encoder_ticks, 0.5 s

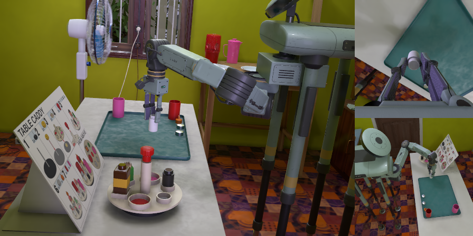R joints -69 109 71 120 64 95 -95, 610 27 943, 0 -1 -100, 64 -77 1, 32. Torso joints 592. Base. Camera 606 1415 1401, -6 -95 -31, -100 4 7
1263,3287,2861,3408,2781,3132,966,32,592,0,0,2048

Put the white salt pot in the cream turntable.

1044,3282,2835,3410,2771,3159,977,0,592,0,0,2048
